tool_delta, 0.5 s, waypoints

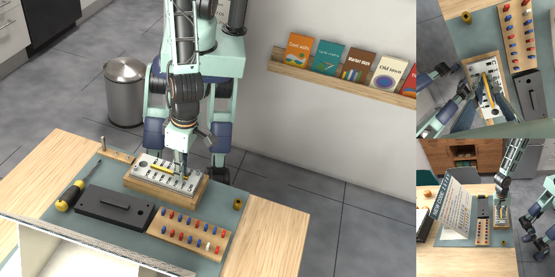R -4 775 698, 0 100 1, -34 1 -94, 14. Base. Camera 864, 6 68 73, 100 -9 0

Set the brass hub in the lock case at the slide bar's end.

R585500480500500545520 B500500500
